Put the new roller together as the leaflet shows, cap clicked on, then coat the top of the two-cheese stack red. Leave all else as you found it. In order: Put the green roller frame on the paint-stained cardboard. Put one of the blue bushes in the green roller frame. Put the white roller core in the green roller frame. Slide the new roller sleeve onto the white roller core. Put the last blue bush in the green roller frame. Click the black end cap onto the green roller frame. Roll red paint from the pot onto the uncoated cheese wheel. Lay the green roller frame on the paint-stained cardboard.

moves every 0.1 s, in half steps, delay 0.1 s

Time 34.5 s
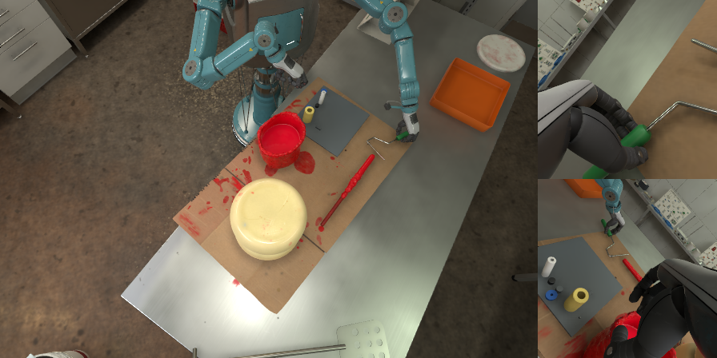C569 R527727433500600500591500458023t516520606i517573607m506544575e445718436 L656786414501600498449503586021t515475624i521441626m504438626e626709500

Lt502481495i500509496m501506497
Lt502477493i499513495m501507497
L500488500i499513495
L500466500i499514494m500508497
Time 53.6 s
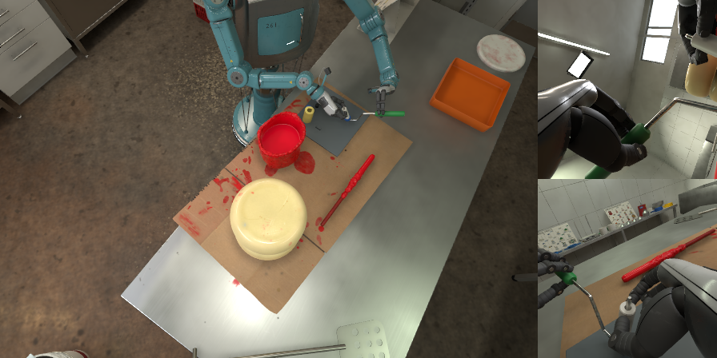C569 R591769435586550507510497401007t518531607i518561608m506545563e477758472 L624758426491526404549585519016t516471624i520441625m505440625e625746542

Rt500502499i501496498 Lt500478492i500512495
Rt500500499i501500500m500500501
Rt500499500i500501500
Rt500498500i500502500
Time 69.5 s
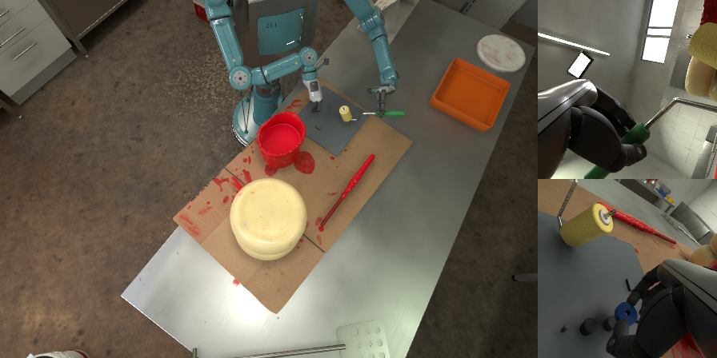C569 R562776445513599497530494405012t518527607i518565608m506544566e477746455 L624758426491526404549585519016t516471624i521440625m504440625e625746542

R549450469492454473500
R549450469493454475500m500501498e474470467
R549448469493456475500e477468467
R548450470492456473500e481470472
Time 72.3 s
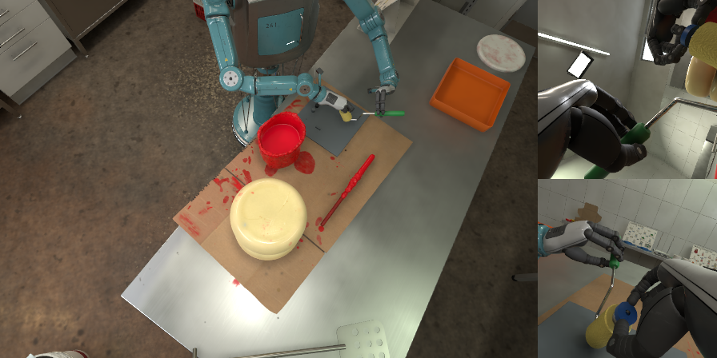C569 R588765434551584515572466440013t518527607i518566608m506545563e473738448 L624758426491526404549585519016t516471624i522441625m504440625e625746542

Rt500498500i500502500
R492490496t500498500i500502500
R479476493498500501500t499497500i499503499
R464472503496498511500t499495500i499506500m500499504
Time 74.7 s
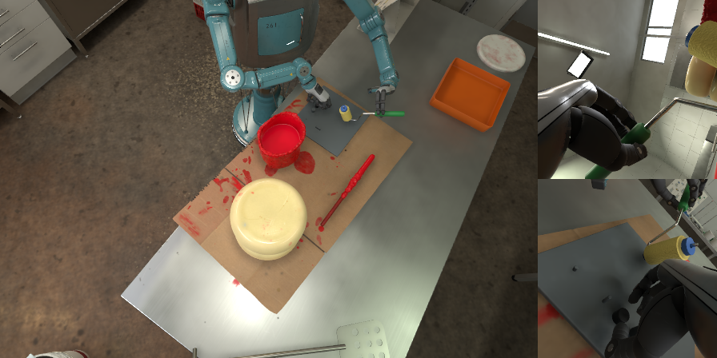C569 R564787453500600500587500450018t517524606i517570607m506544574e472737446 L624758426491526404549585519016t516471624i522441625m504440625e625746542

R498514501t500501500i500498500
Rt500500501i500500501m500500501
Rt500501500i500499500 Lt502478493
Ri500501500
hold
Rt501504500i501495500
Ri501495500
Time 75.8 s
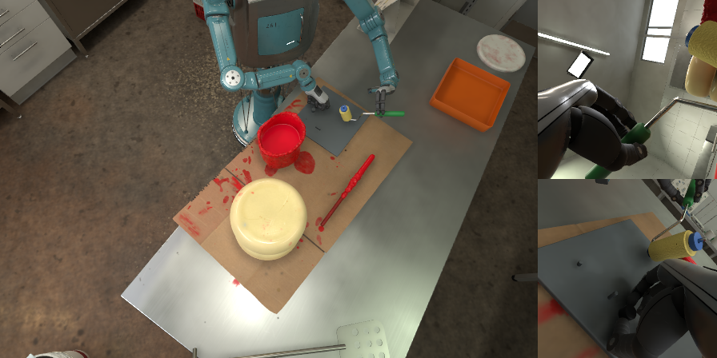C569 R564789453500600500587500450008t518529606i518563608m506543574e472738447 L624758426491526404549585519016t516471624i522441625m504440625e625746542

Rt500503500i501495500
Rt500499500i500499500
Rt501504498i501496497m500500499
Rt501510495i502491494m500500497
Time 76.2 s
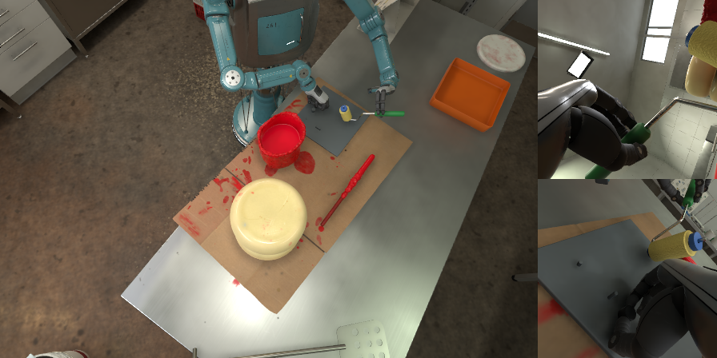C569 R564789453500600500587500450007t517530606i518560608m506543574e472738447 L624758426491526404549585519016t516471624i522441625m504440625e625746542

Rt501514494i502488493
Rt501512494m500500497
R500490500t501514494i503486493m500500497
R500474500t501514493m500500497
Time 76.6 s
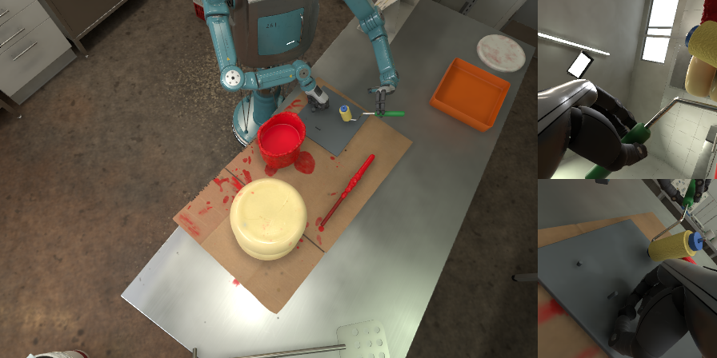C569 R564789453500600500587500450005t518532606i518560608m507544570e472737447 L624758426491526404549585519016t516471624i522441625m504440625e625746542

R504452495499502493500m500500497
R508432484502504483500
R512414473505508471500m500500497
R517402466508510461500e464486483
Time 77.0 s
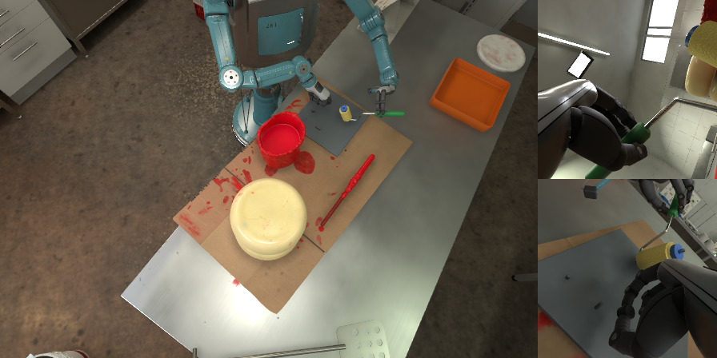C569 R566778451508600501586493449004t518532606i522559608m507544567e469735444 L624758426491526404549585519016t516471624i522441625m504440625e625746542

R530406457508510458500i498486491m500500497e475488487
R551420442505508461500e498490494
R563446438504506466500
R565472447503506475500t504513493m500501499
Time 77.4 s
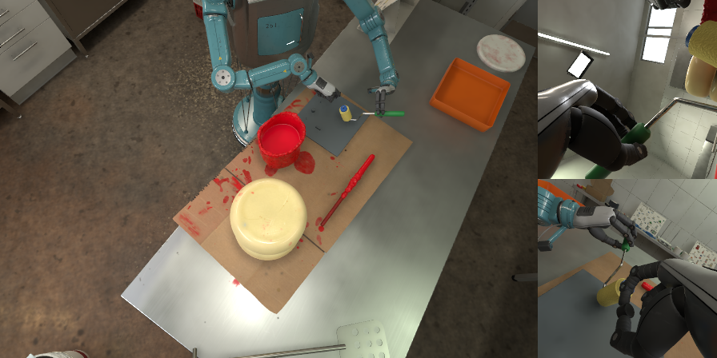C569 R575759440536593504577473442001t516534606i528557607m507544564e467732443 L624758426491526404549585519016t516471624i522441625m504440625e625746542

R552496462503504485500t502510495i495493497
R535516483t502508497m500501499
R518522496t500496504i496503505m500499511
R507514502499500498500t501501503i500500503
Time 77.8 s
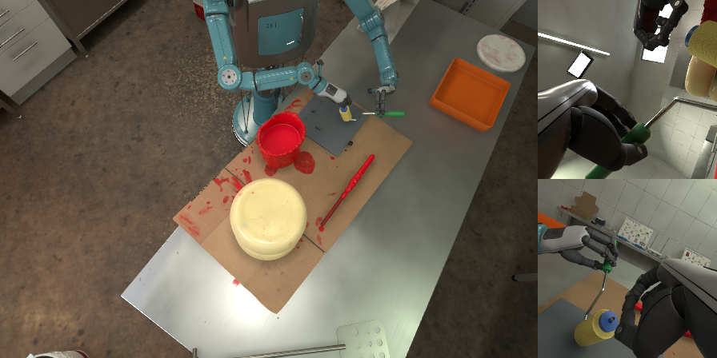C569 R585759434544589505573467440000t517541604i520551605m507545563e473734445 L624758426491526404549585519016t516471624i522441625m504440625e625746542

Rt501502502
R500500500t501502500i500499500
Rt501504498i501495498m500500498
Rt500502498i500497498m500500497
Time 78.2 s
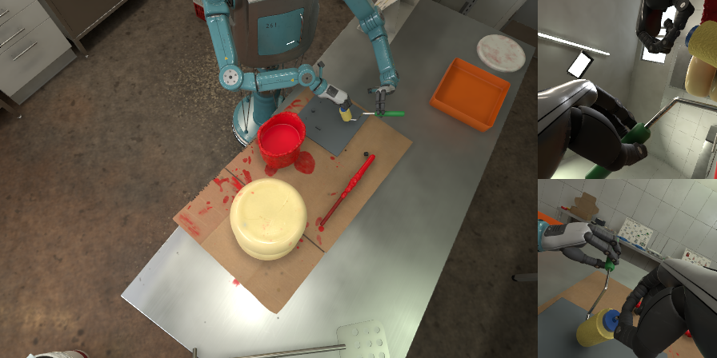C569 R585760434545589505573466440000t517540607i519552608m507543574e473734445 L624758426491526404549585519016t516471624i522441625m504440625e625746542

Rm500500497
R496492498t500500499i500499499
R489476496498498501500t500495500i499506500m500500501
R490470490492492503500t500490501i498513500m500500502 L500492503500498500500
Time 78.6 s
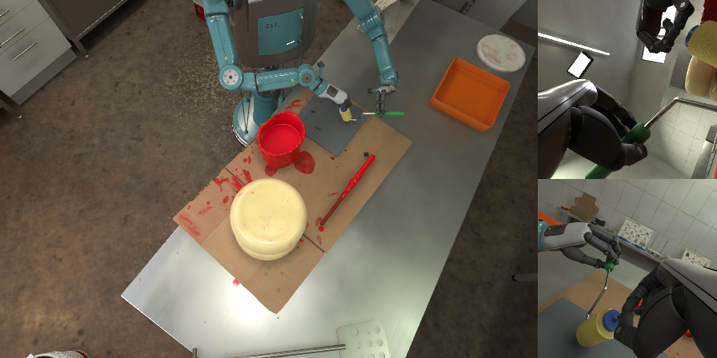C569 R584759434545589505573466441000t517540606i519552608m507543571e472733444 L624758426491526404549585519016t516471624i522441625m504440625e625746542

R500480480483486508500t500490500i498514500 L499478508500496500500
R510492474479480512500t500491501m499500502 L501474527500488500500
R513496472475478514500m499500502 L499484551500476500500
R513496472475478514500t500498500 L497496568500468500500
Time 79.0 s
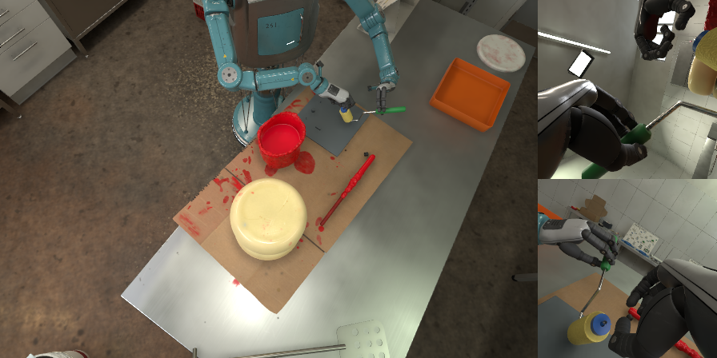C569 R585755429539592498581465453011t517528607i517566608m506543573e474725440 L624754430498527404547585522016t516472624i523441625m504440625e624747552

R512496473474478512500 L497498574497466500500
R512496470474476512500 L498500572497466500500
R512498470477476513500 L499500574498466501500
R512496470477478513500 L500500571500466500500
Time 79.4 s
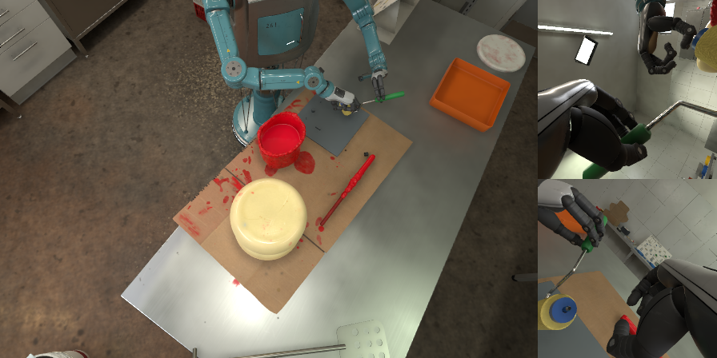C569 R587754423531594487591466474013t517527606i517567608m506543574e478716438 L624754446521526406541585533016t516472624i523441625m504440625e612754570

R512496473476480511500 L499500567500468500500t503477492i498512496m500507498
R510496477477482510500 L499504551500474500500
R508500481483486508500 L500510533500484500500
R506500488491490505500 L499516516498492501500
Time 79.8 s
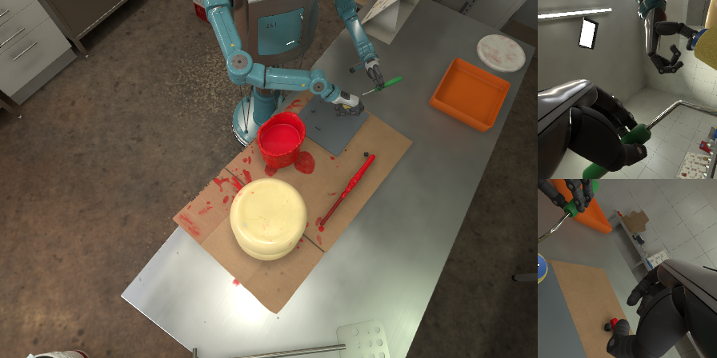C569 R589754417526594476596471492013t517527606i517567608m506543574e483711438 L625755458540527412533585541016t516471624i522441625m504440625e596758580

L499518506
L500514500
L499506498500500500500
hold
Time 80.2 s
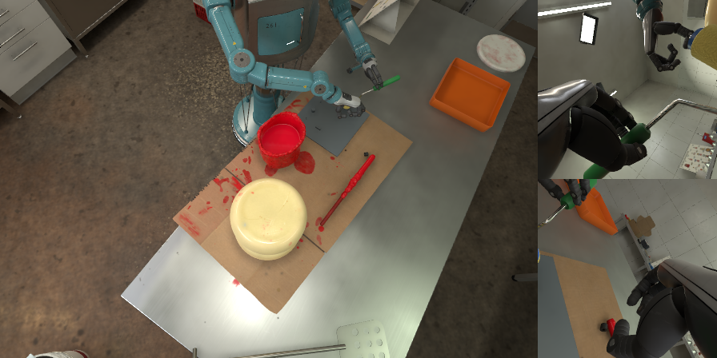C569 R589754416526593474596473496013t517527606i517567608m506543574e483710439 L625758460542526413532585541016t516471624i522440625m504440626e594759580

L500502500
hold
hold
R499500498 L499500498
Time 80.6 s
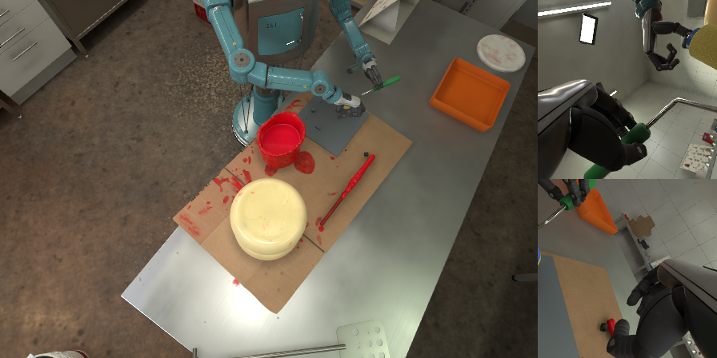C569 R589754416526593474596473496013t517527606i517567608m506543574e483710439 L625758460542526413532585541016t516471624i522440625m504440626e594759580

R496500498500502500500 L496500495 B500500501
R494500495 L495500494500502500500 B500501503
R491500495 L492500493 B500501504
R489500493500502500500 L494500492500502500500 B500501505
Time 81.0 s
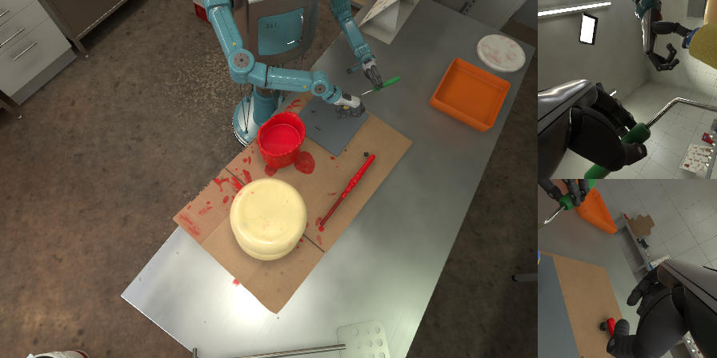C569 R589754416526593474596473496013t517527606i517567608m506543574e483711438 L625758460542526413532585541016t516471624i522440625m504440626e594760580

R487500493e488492494 L491498489500502500500 B500501506
R485500491500504500500 L489498486500504500500 B499501507
R484500489 L488500484 B499502508
R480500488500504500500 L486500485500504500500 B500502509
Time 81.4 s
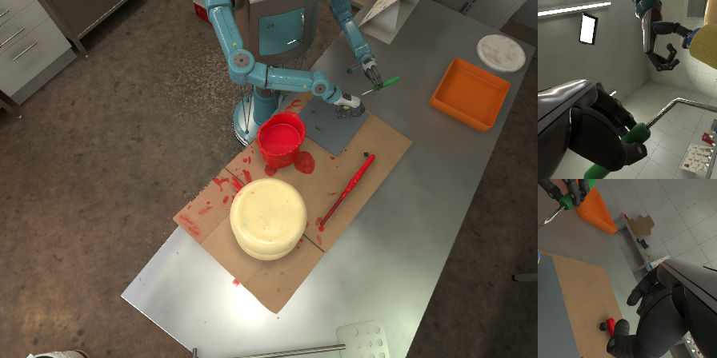C569 R589754416526593474596472496013t517527606i517567608m506543574e483710437 L625758460542526413532585541016t516471624i522440625m504440626e595760580

R477500487500504500500 L485500481500504500500 B500502510
R475500484500504500500 L483500478500504500500 B500502511
R473500485500504500500 L480500478500506500500 B499503512
R471500482500506500500 L480500478500506500500t501479493i499514495m500508496 B499503513
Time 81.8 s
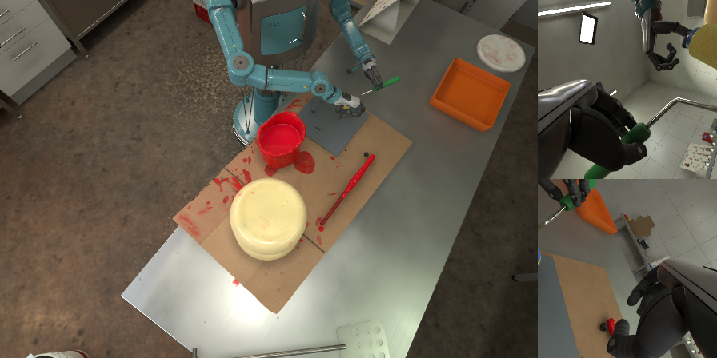C569 R589754416526593474596472496013t517527606i517567608m506543574e482710435 L625758459542526413532585541016t516471624i522440625m504440626e595761580

R471500482501506502500 L480500475500506500500 B499503514
R468500479501506502500 L478500472500506500500 B500503515
R467500477500506500500 L477500470500506500500 B500503515
R464500477500508500500 L475500471500508500500 B499504516
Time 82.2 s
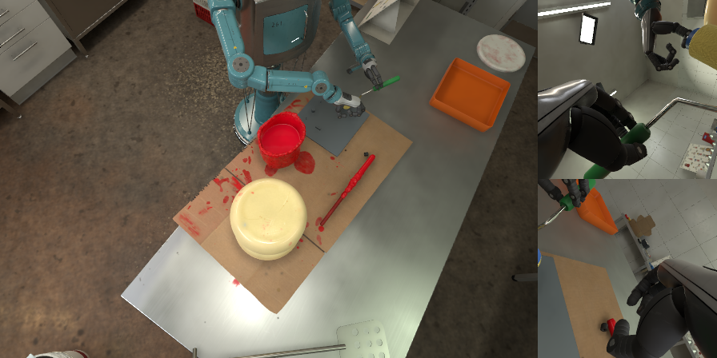C569 R590754416525593475596473496013t517527606i517567608m506543574e482710433 L625758459542526413532585541016t516471624i522440625m504440625e596762580

R462500477500508500500 L473500468500508500500 B499504517
R462500477500508500500 L473500468500508500500 B499504518
R459502474500508500500 L472500464500508500500 B499504519
R456500473500508500500e461494490 L469500463500508500500 B500504520
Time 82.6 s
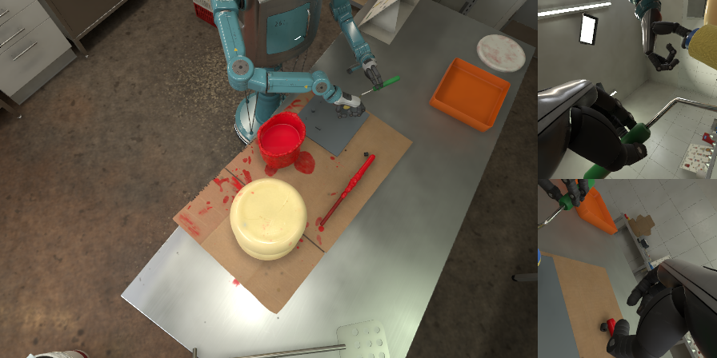C569 R590754416525593474596473495013t517527606i517567608m506543574e482711430 L625758460542526413532585541016t516471624i522440625m504440625e596764581

R456500473500508500500 L469498463500508500500 B500504520
R455500472500508500500 L469500463500508500500 B499504521
R452500471500508500500 L468500462500510500500 B499505521
R452498471500508500500 L466500460500510500500 B499505522
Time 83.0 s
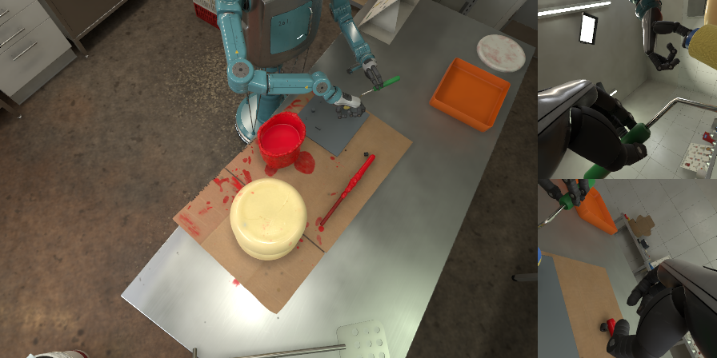C569 R590754416526593474596472496013t517527606i517567608m506543574e482711428 L625758460542526413532585541016t516471624i522440625m504440625e597765581

R453500468501510502500 L467500457500510500500 B499505522
R450502468501510502500 L464500457500510500500 B499505523
R448502469500510500500 L462500458500510500500 B499505523
R448500469498510501500 L464500457500510500500 B499505524
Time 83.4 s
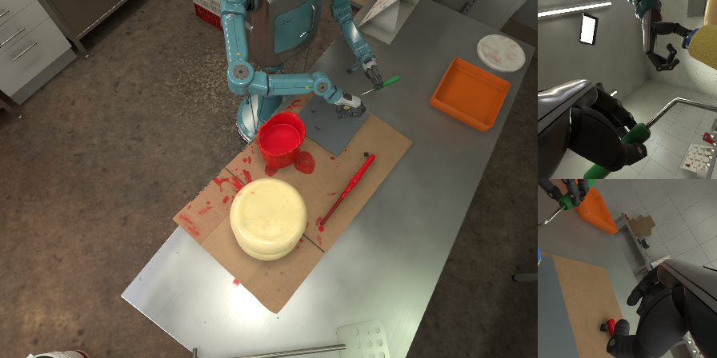C569 R590754416526593475596472496013t517527606i517567608m506543574e482711426 L625758460542526413532585541016t516471624i522440625m504440625e597766581

R449500467498510501500 L464500454500510500500 B499505524
R449500467500510500500e452490497 L464500454501510502500 B499505524
R446500466500510500500 L463500455500510500500 B499505524
R444498467500510500500 L461500457500510500500 B499505525
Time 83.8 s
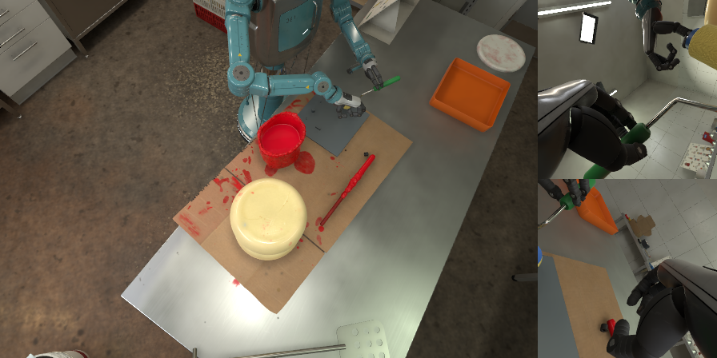C569 R590753416526593474596473496013t517527606i517567608m506543574e482710424 L626758460542526413532585541016t516471624i522440625m504440625e597766581

R444502467500510500500 L462500454500510500500 B499505525
R446502466500510500500 L462500454500512500500 B499506525
R447500465501510502500 L462500454500512500500 B499506525
R447500468501510502500 L463500455500510500500 B499505525
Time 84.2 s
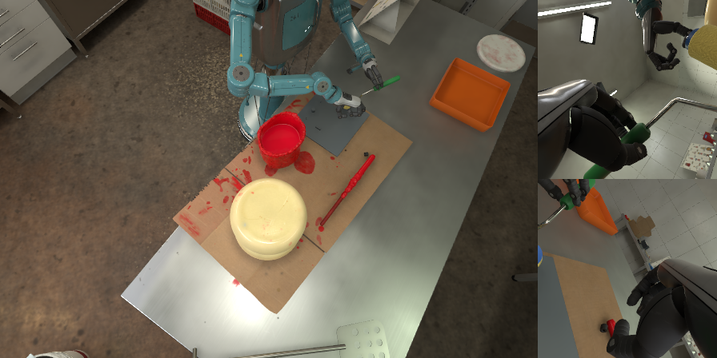C569 R590754416526593474596473497013t517527606i517567608m506543574e483709423 L626758460542526413532585541016t516471624i522440625m504440625e597766582

R447500468500510500500 L462498454500510500500 B499505525
R445500465500510500500 L462498454502510499500 B499505525
R446500466500510500500 L463500455502510499500 B499505524
R447500468500510500500 L463500455500510500500 B499505524
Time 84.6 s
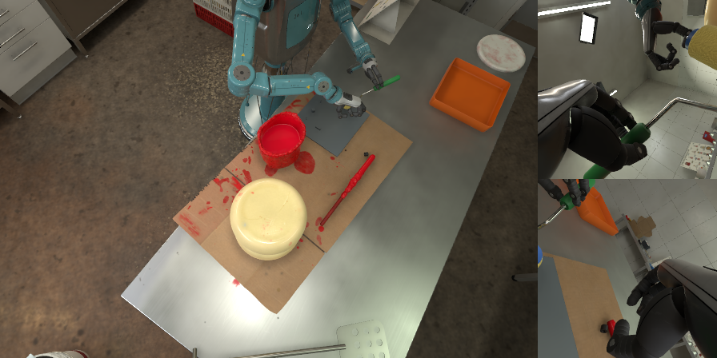C569 R590754416526593475596473497013t517527606i517567608m506543574e483708423 L626758460543526414532585542016t516471624i522440625m504440625e596765581

R447500468500510500500 L462500454500510500500 B499506524
R449500467500510500500 L463500455500510500500 B499505524
R450500468500510500500 L464500457500510500500 B499505524
R450500468500510500500 L465500459501510502500 B499505523
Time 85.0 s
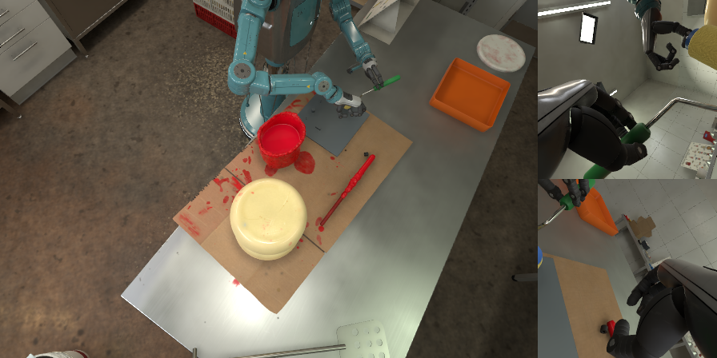C569 R591754416526593475596472497013t517527606i517567608m506543574e483706423 L626758460543526414532585542016t516471624i522440625m504440625e596764581

R451500470500510500500 L465500459501510502500 B499505522
R452500471500510500500 L466500460500510500500 B499505522
R452500471500510500500 L468500459500510500500 B499505522
R454500470501508502500 L468500459500510500500t500479492m501507497 B499504521
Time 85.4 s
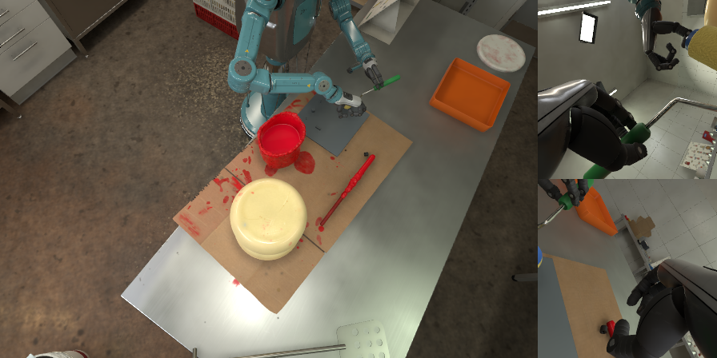C569 R591754417526593474596472496013t517527606i517567608m506543574e484704424 L626758461543526413531585542016t516471624i522440625m504440625e595762581

R455502472501508502500 L469500461500508500500 B499504521
R456502473500508500500 L468500462500508500500 B499504520
R458500475500508500500 L470500465500508500500 B499504519
R460498475500508500500 L471500467500508500500 B499504518
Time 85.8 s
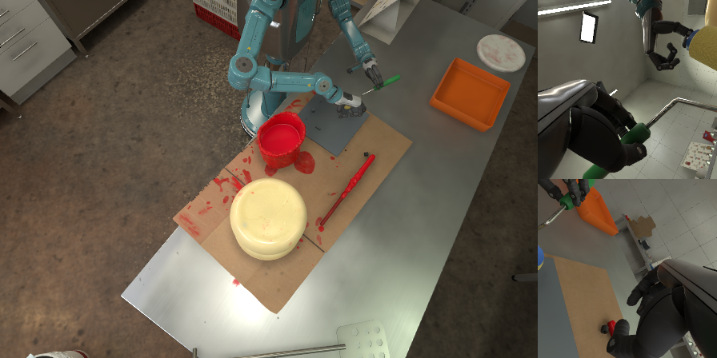C569 R591754417526593475596473497013t517527606i517567608m506543574e484701425 L626758461543526413531586541016t516471624i522440625m505440625e594760580

R462500474500508500500 L473500468502508499500 B500504518
R463502475500506500500 L475500468502508499500 B500504517
R466500479500506500500 L475500468500506500500 B499504516
R467500480498506501500 L478500472500506500500 B499503515
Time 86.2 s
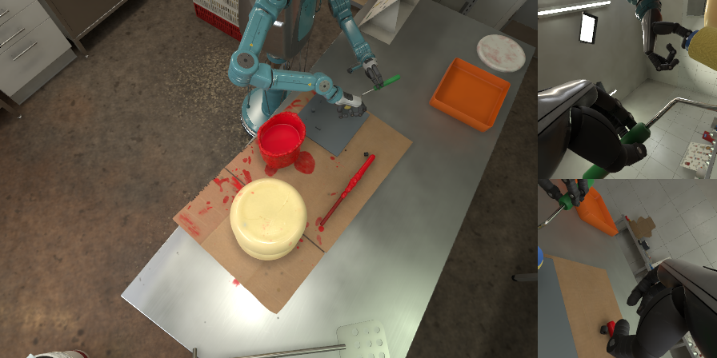C569 R591754417526593475596472497013t517527606i517567608m506543574e485698427 L626758461543526414531585542016t516471624i522440625m505440625e593758580

R467500480500506500500 L478498474500506500500 B499503515
R471502479500506500500 L480500475500506500500 B500503514
R474500482500506500500 L482500476500506500500 B500503513
R475500484500506500500 L483500478 B500502512
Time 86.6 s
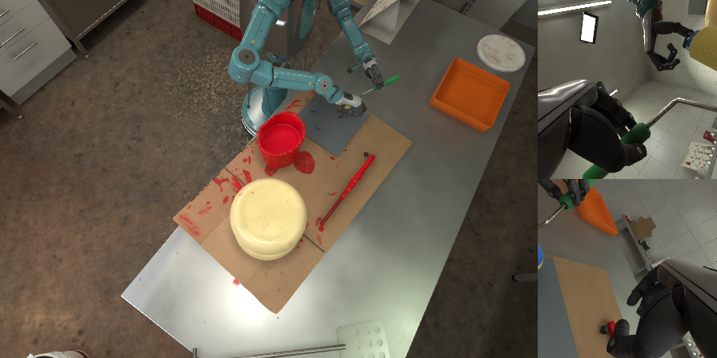C569 R591754417526593474596472497013t517527606i517567608m506543574e486696428 L626758461543526414531585541016t516471624i522440625m505440625e592756580

R476500486 L482500481500504500500 B499502511
R479500486500504500500 L485500481500504500500 B499502509
R481500489 L488500484502504499500 B500502508
R484500489500504500500 L489500486502504499500 B500502508
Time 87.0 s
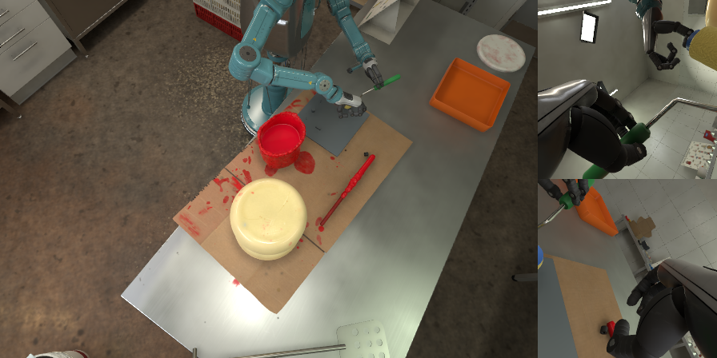C569 R591754417526593475596472497013t517527606i517567608m506543574e486694429 L626758461543526414532585542016t516471624i522440625m505440625e591754579

R487500490 L490502487500504500500 B500502507
R489500493 L491500489 B500501505
R489500493500502500500 L493498491500502500500 B500501504
R492500493 L495500494 B499501504
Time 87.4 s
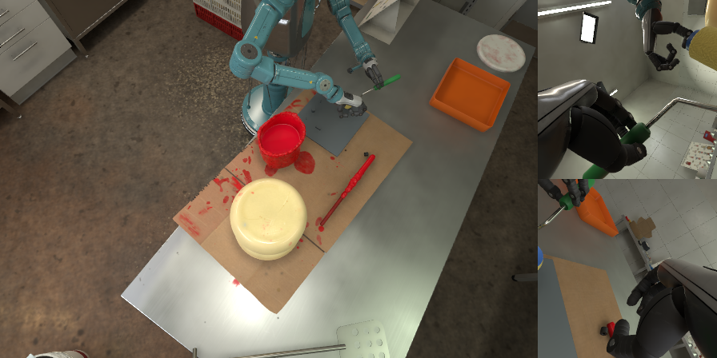C569 R591754417526593475596472497013t517527606i517567608m506543574e487693430 L626758461543526414532585541016t516471624i522440625m505440625e591753578

R496500498 L498500497
R497498500 L497500500
hold
hold
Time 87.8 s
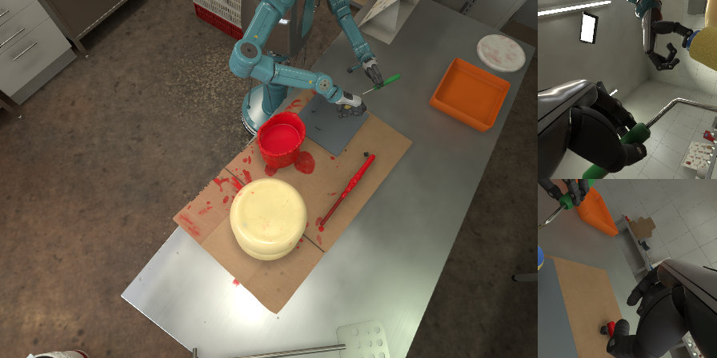C569 R591754417526593475596472497013t517527606i517567608m506543574e487692430 L626758461543526414532585542016t516471624i522440625m505440625e590753579

hold
hold
R508508491497496502500 L500500500
R521520481491492505500
R535534467483486508500 Lt500479493i498515494
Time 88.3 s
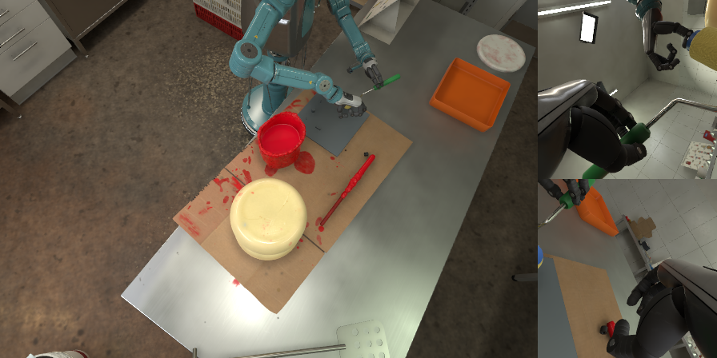C569 R592755415526593474596473499013t517527606i517567608m506543574e489694429 L626758461543526414532585542016t516471624i522440625m505440625e590753579

R547544456479482512500
R555552447474478512500
R558556445473476514500
R560558443471476515500
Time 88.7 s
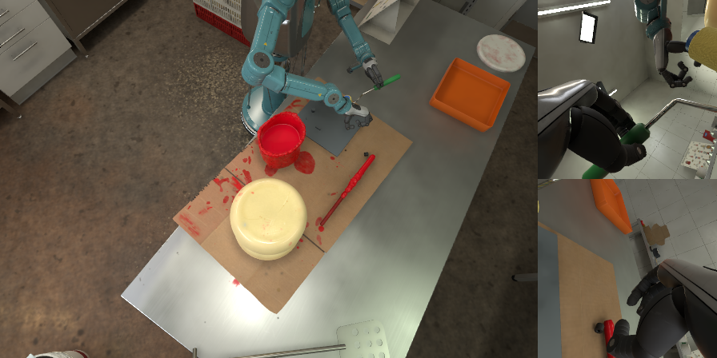C569 R602764406523590463597483516013t517527606i517567608m506543574e503702426 L626758461543526414532585542016t515471624i520440625m505440625e590753579

R560556443470476513500
R553556448473478511500
R544554456477482510500
R525546473485488507500
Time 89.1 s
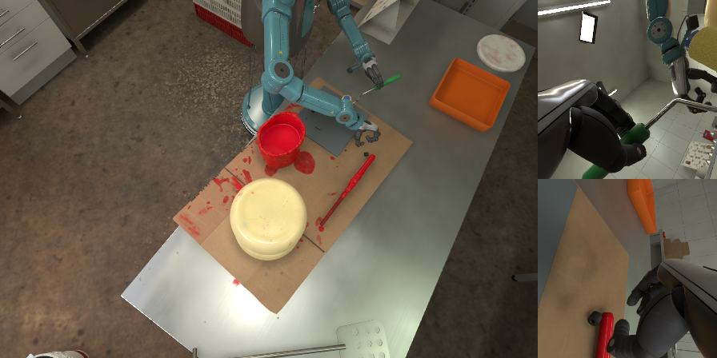C569 R613776394521584450594496534013t517527606i517567608m506543574e519710427 L626758461543526414531585542016t515471624i520440625m505440625e590753579

R509536488
R499522496
hold
hold
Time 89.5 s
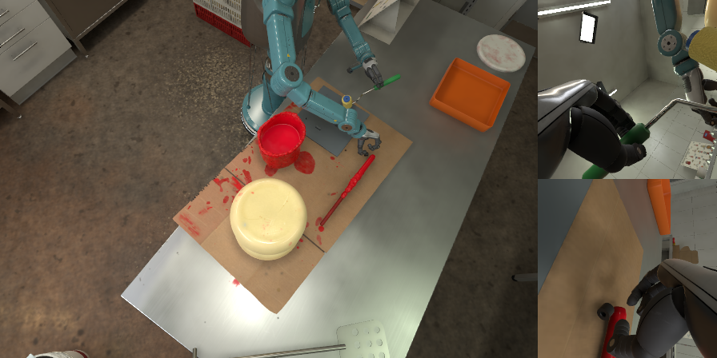C569 R616782391522582447593500538013t517527606i517567608m506543574e522713427 L626758461543526414532585542016t515471624i520440625m505440625e590753579

hold
R500512500
R502526499
R502530499500498500500
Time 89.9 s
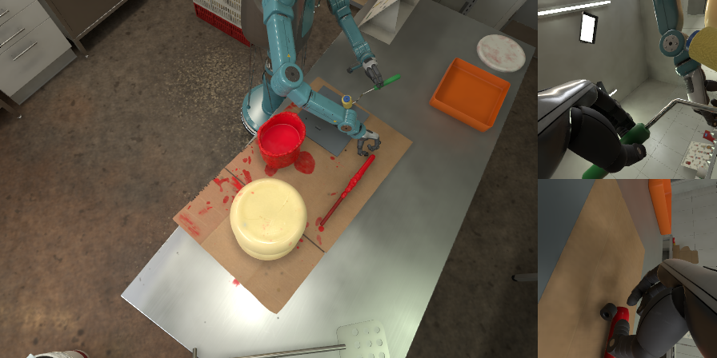C569 R616785391522582447593500538013t517527606i517567608m506543574e523714428 L626758461543526414532585542016t515471624i520440625m505440625e590753579

R502524499500498500500
R502520499
R502518499
R500512500
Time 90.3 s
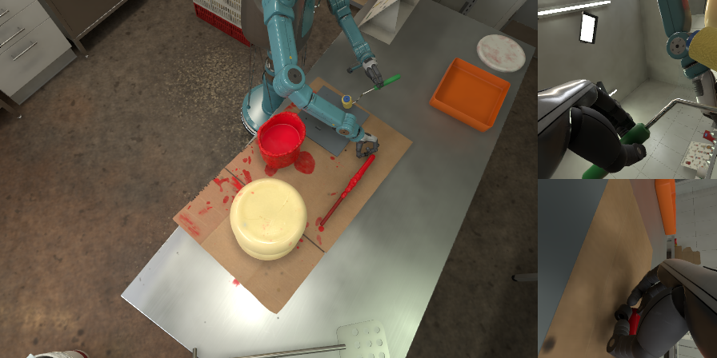C569 R616790391522582447592500538013t517527606i517567608m506543574e525717429 L626758461543526414532585542016t515471624i520440625m505440625e590753579

hold
Rt500499500
hold
hold
Rt501505500i501495500
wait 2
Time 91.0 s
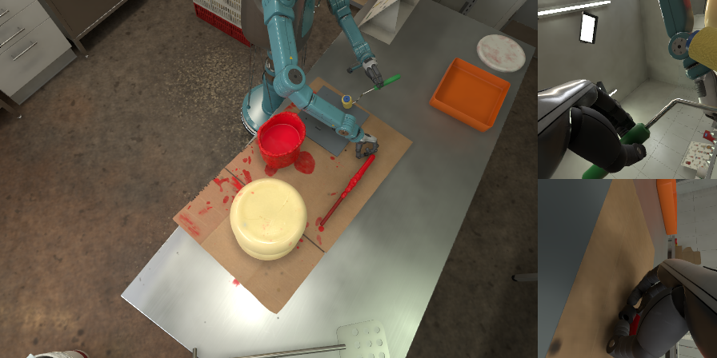C569 R616790391522582447592500538010t517529606i518565608m506543574e525717429 L626758461543526414532585542016t515471624i520440625m505440625e590753579

Rt500502500i500495500
hold
Rt500502500i500495500
Rt500503500i501495500
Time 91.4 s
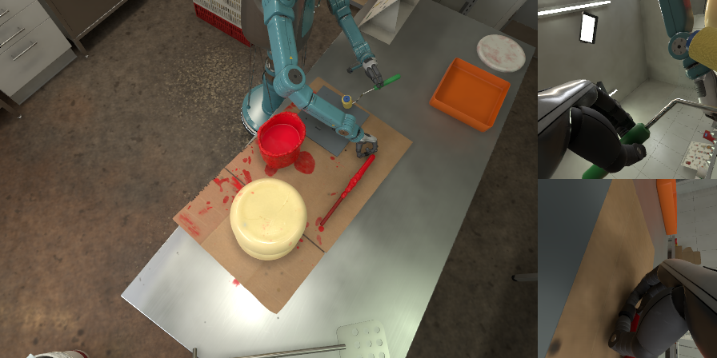C569 R616790391522582447592500538004t518532606i518560608m506543574e525717429 L626758461543526414532585542016t515471624i520440625m505440625e590753579

Rt500503500
Rt500500499i500499499
Rt500502498i500497498m500500498
Rt501504497i501495497m501500497
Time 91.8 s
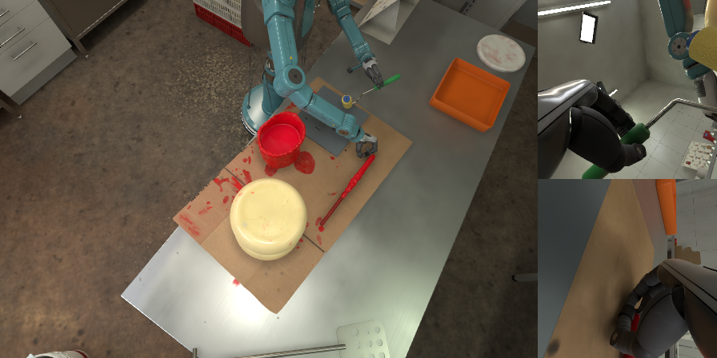C569 R616790391522582447592500538003t517533606i518559608m506543574e525717429 L626758461543526414532585542016t515471624i520440625m505440625e590753579

Rm501500497
R500492500t501505498i501494498m500500497
R500476500m500500497e495480494
R497460500501498502500t500504498i500495498m500500497
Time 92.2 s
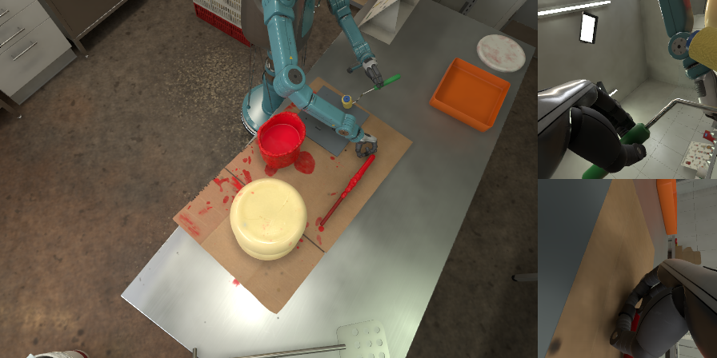C569 R616789391522582447592500538002t518533606i519558608m506543570e525715428 L626758461543526414532585542016t515471624i520440625m504440625e590753579

R491456505504492505500t500503499i500497499m500500497
R476468511507480509500t500502499m500500497
R462484517511468514500m500501498
R453494521514460517500
